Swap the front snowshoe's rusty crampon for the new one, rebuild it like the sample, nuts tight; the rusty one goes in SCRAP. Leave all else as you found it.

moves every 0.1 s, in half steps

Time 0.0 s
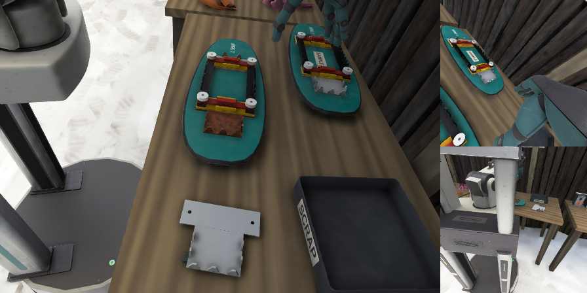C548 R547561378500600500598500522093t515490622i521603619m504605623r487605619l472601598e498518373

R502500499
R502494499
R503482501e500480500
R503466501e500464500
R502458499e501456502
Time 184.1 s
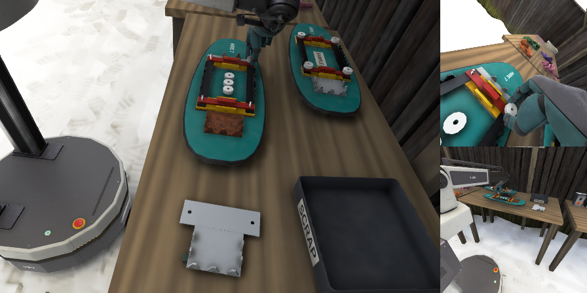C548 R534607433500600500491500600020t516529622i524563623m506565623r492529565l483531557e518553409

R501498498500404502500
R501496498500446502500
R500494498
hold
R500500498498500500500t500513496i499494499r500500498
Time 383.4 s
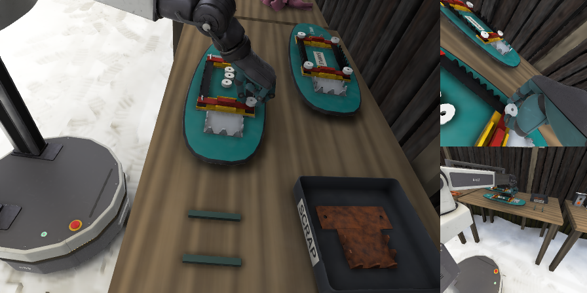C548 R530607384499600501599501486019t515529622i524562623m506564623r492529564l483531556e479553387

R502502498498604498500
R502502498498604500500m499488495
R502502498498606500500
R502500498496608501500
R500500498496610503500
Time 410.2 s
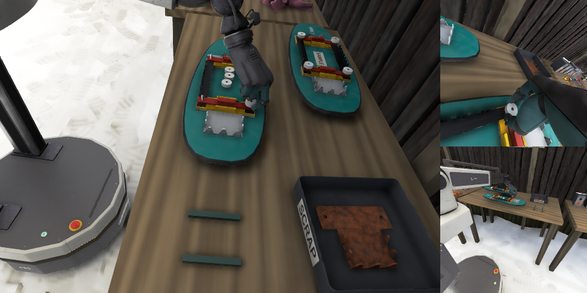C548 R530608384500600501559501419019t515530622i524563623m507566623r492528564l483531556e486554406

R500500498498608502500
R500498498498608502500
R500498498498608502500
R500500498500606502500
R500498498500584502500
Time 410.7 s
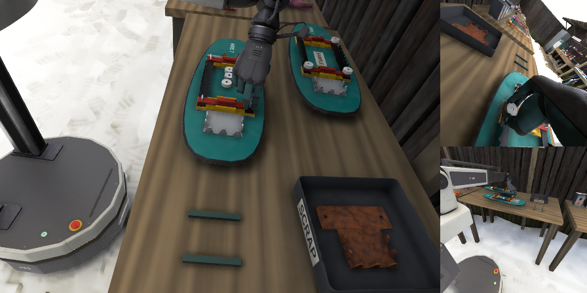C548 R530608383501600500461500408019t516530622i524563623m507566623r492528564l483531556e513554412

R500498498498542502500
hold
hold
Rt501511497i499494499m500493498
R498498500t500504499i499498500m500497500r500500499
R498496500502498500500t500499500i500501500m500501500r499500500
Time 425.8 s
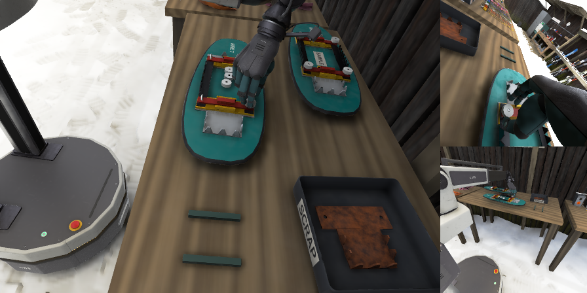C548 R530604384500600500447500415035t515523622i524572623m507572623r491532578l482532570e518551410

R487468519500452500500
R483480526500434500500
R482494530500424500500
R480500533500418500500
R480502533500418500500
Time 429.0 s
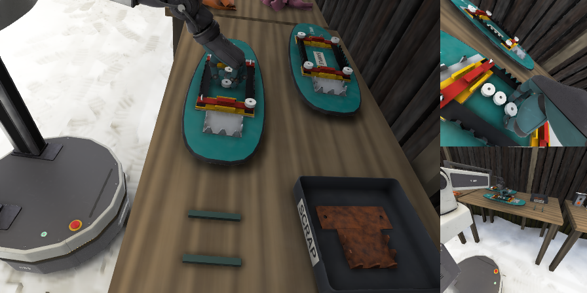C548 R515612408500600500600500491026t515527622i524568623m507568623r491532578l482532570e463557409

Rt500504500i500496500m500496500
Rt500504500i500496500m500496500
Rt500499500i500495500m500501500
Ri500495500m500501500
Rt500506498i500498499m500497499r500499499
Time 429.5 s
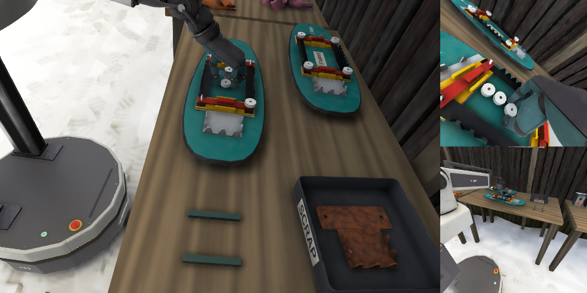C548 R515612408500600500600500491023t515527622i524563623m507567623r491532578l482532570e463557409

Rt501513496i499498499m499494498r500499496l501500497
Rt501510498i499500500m499496499l502499496
R502494498t501509498i499497499m500496499r500499496
R502486498t501509498i499495499m500495499r500499496l502500496
R500484500t501509497m500494498r500499496l501500496
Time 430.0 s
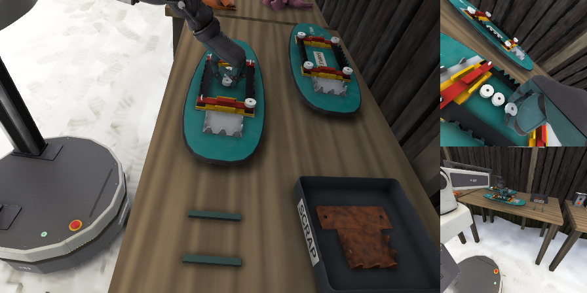C548 R515610408500600500600500491020t515530622i523565623m506566623r492530573l483531564e463555409

R500486500t501510497r500499496l501499496
Ri500495499m500494498r500499496l501499496
Rr500499496l501500496
Rt501511497i499494499r500499496
Rm500493498r500499496l500500498
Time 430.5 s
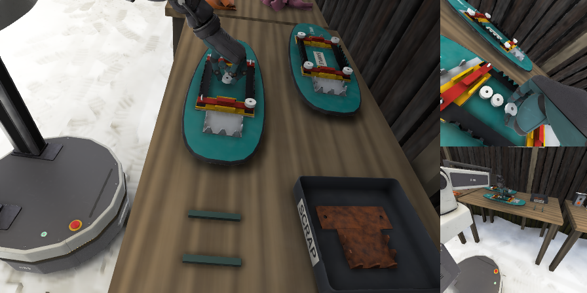C548 R515609408500600500600500491020t515530622i524564623m506566623r492529568l484531559e463554409

R502492498r500500496l500500498
R502478498t501512496
R499466494500488500500r500500497
R491458487500466500500m499493497r500500497
R486464480500446500500t501513496
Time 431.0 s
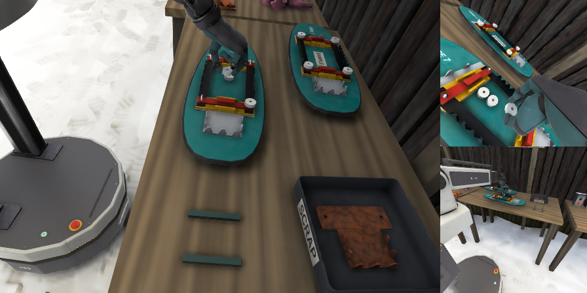C548 R514601406500600499600500508020t515530622i523564623m506566623r492528564l483531556e462548406

R480484473500430502500t501514495i499493498m499492497
R480496469502420502500
R482500469502416502500
R481500467502416500500
R479500467502416502500
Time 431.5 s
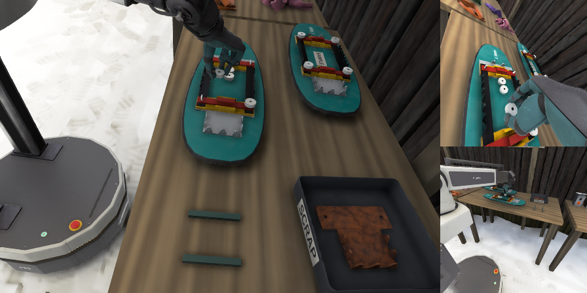C548 R508599398501600500566500575019t515530622i523564623m506565623r492528564l483531556e468546385

R479502467500416502500
R481502467500414502500
R479502467500416502500
R479502467501416504500t500513496
R480502469501418504500
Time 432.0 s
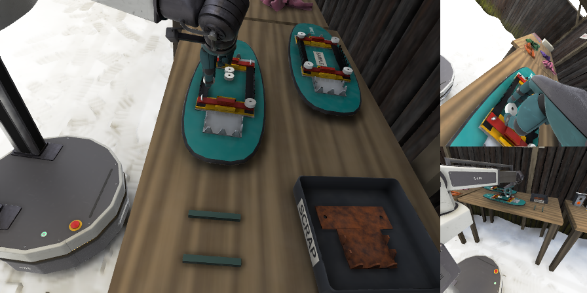C548 R502599390501600500492500600019t515530622i523564623m506565623r492528564l483531556e483546372

R482504471501424504500
R487512476498438502500
R493522487498464502500
R497524495498486502500
R500514498498496502500
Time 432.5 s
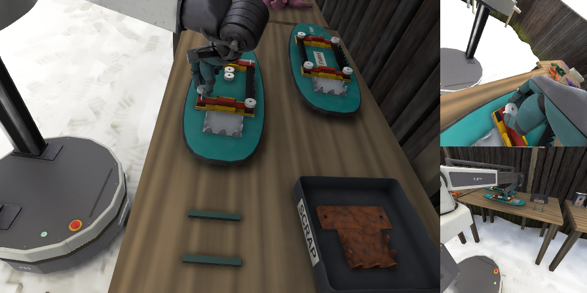C548 R500604386500600500455500589019t515530622i523564623m506565623r492528564l483531556e492550371

hold
hold
R500504498
R500508498
R500510498
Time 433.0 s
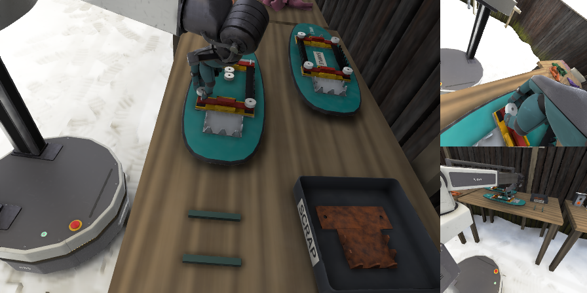C548 R499605386500600500455500589019t515530622i523564623m506565623r492528564l483531556e492551371

R500510500
hold
hold
hold
R502504498
R502506498
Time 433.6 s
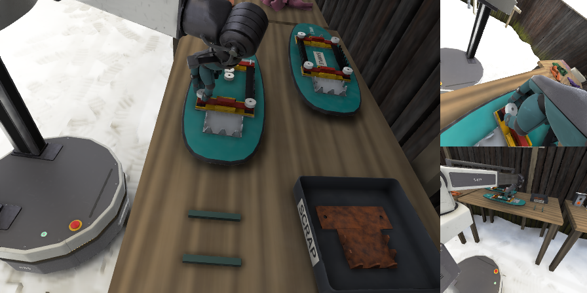C548 R499606385500600500455500589019t515530622i523564623m506565623r492528564l483531556e492552371

R500506500
R500506500502504500500
R500504500502524500500
R500502500500548500500
R500500500498578500500
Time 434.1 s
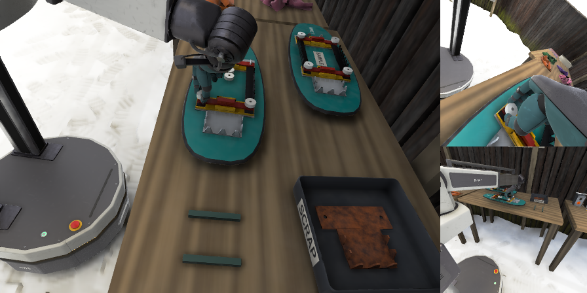C548 R499607386499600500480500598019t514530622i523563623m506565623r492528564l483531556e488553369

R500500500500602500500
R500500500500612498500
R502500500500612498500
R502502502500612498500
R502502502500614500500
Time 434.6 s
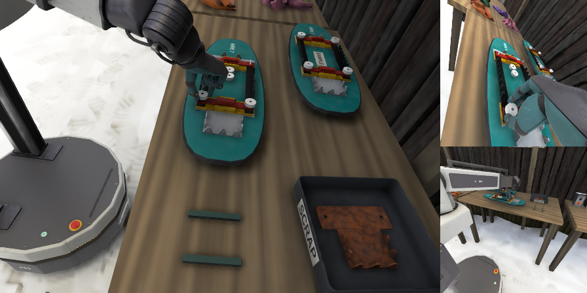C548 R499607386499600501576501565019t514530622i523563623m506565623r492528564l483531556e461553373

R502502500498614500500
R502502500498612498500
R502502500498608498500
R502502500498602498500
R502500500496598501500
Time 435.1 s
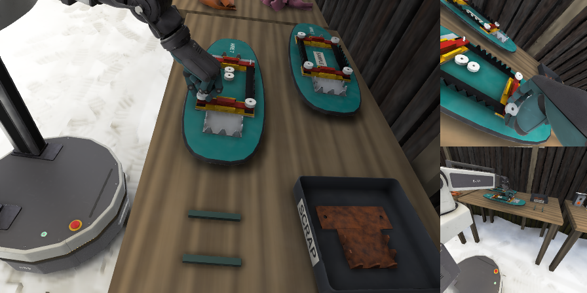C548 R500607386500600502598501478019t514530622i523564623m506566623r492528564l483531556e449552395

R502500498496598501500
R502502498498602500500m500491497
R504502497498608500500
R504500497498612502500
R501500496498614502500
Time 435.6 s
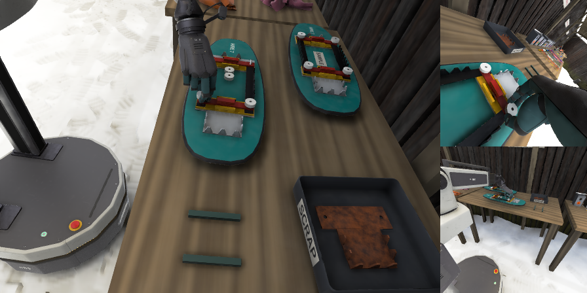C548 R500607386501600502525501403019t514530622i523563623m506565623r492528564l483531556e462552412

R501502496498614502500
R502500498499614504500
R502500498499614504500
R499500496501614504500
R500500498501592504500
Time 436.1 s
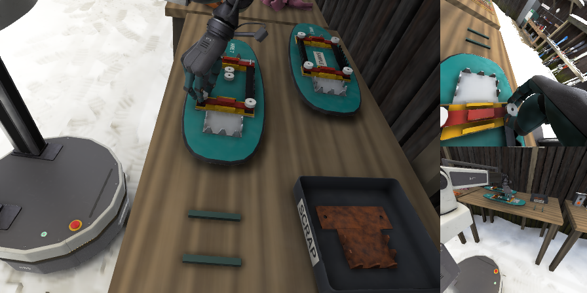C548 R500607385501600500433501425019t514530622i523563622m506565623r492528564l483531556e491553411

R500500498501548504500
hold
hold
R500500500t501511496i499496499m500494497
Rt500504499i500499500m500498499r500500499
R500496502500498500500t500499500i500501500m500501500r500500501
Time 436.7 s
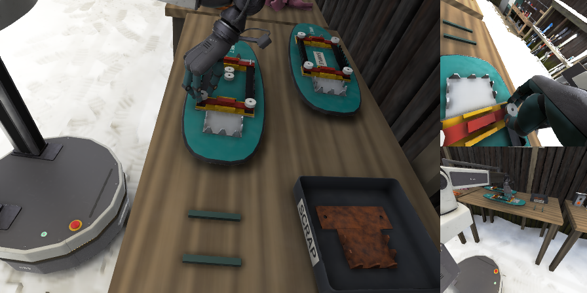C548 R500607385500600500419500441021t514529622i523563623m506566623r492528564l483531556e496553407

R500494502500494500500r499500500
R500494500500478500500t500499500r500500499
R500494500500458500500t500499500i500501500m500501500r500500499
R500496500502428500500t500498500i500502500m500503500
R502500500502400500500t500495500i500505500m500504500r500500503l500500502
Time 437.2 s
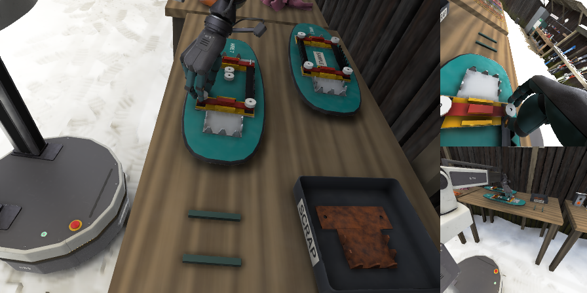C548 R500606386500600501452501412026t514526622i523567623m506568623r492528565l483531556e488552412

R500500500500388500500t500496500i500505500r499501506l500500505
R500500500500386498500t501498500m500502500l499501510
R500500500500386498500r499502508l500501507
R500500500500384498500r500502506l500500503
R500500500502386498500r500501503l500500505
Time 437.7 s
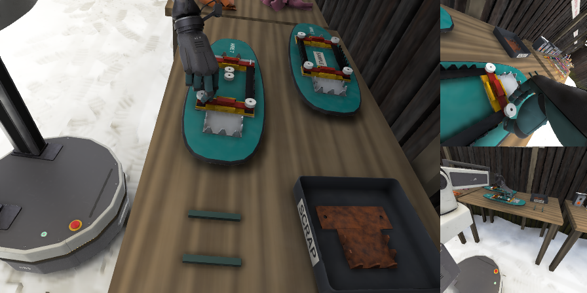C548 R500606386498600501556501417033t515523622i524571623m506571623r491531575l482531565e460552411

R498500498502388498500r500501503l500501506
R500500498502392498500
R500500498502398498500t500501500l500501502
R499500496502400498500l500501501
R501500496502400498500l500501501
